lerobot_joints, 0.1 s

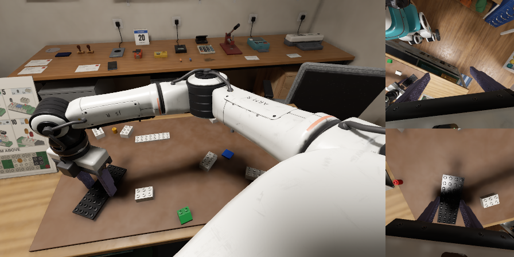R joints 79 15 -86 78 -101 88 122, 506 -45 892, 0 0 -100, -87 -50 0, 63. L joints 2 132 25 95 137 -106 21, 332 376 1275, 0 0 -100, 0 100 0, 128. Torso joints 398. Base. Head -43 43. Camera 131 -56 1372, 54 -50 -68, -68 -73 0
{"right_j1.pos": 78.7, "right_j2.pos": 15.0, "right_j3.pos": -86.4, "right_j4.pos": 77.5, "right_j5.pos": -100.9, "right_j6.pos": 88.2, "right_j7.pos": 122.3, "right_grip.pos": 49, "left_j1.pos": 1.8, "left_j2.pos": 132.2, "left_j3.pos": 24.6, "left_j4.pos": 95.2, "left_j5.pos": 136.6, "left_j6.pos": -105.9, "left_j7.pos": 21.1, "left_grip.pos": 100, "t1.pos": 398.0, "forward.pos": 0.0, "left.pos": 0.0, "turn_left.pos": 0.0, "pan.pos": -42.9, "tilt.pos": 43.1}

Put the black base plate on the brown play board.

{"right_j1.pos": 80.4, "right_j2.pos": 16.5, "right_j3.pos": -85.6, "right_j4.pos": 79.6, "right_j5.pos": -99.7, "right_j6.pos": 89.8, "right_j7.pos": 120.1, "right_grip.pos": 41, "left_j1.pos": 1.8, "left_j2.pos": 132.2, "left_j3.pos": 24.6, "left_j4.pos": 95.2, "left_j5.pos": 136.6, "left_j6.pos": -105.9, "left_j7.pos": 21.1, "left_grip.pos": 100, "t1.pos": 398.0, "forward.pos": 0.0, "left.pos": 0.0, "turn_left.pos": 0.0, "pan.pos": -42.8, "tilt.pos": 43.1}
